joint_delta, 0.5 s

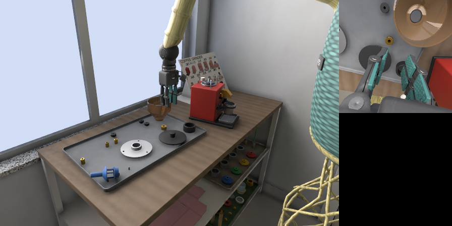R joints 124 3 -4 104 2 -21 13, 718 -281 930, -1 -1 -100, -34 -94 1, 38. Torso joints 786. Base. Camera 301 628 1327, 38 -83 -42, -91 -42 1

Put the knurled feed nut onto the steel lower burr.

R397486515434512541514500 B500500500
